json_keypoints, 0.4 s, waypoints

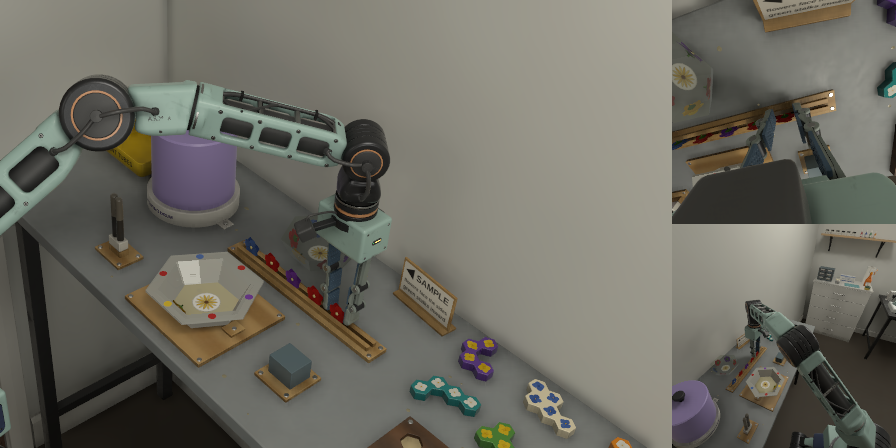R 507 -392 842, 1 0 -100, -22 -98 0, 33. Base. Camera -395 -852 1724, 71 39 -59, 54 -83 11
{"arm": {"points": [505.7, -391.8, 962.0, 512.4, -366.3, 842.0, 500.8, -418.1, 842.1]}, "base": [0.0, 0.0, 0.000]}

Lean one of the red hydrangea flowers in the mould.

{"arm": {"points": [505.1, -392.6, 966.1, 512.2, -367.1, 846.2, 501.0, -417.3, 845.9]}, "base": [0.0, -0.1, 0.000]}
